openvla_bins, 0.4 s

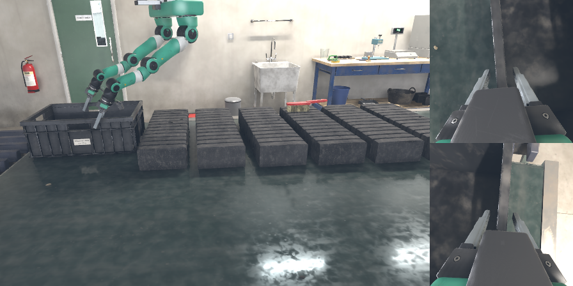R -856 -233 2027, -47 83 28, -8 -36 93, 52. L -649 -102 1685, -46 84 29, -8 -37 93, 52. Base. Camera 702, -2 -93 -37

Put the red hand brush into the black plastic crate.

127 105 118 128 128 128 166 127 105 118 128 128 128 166 128 128 128
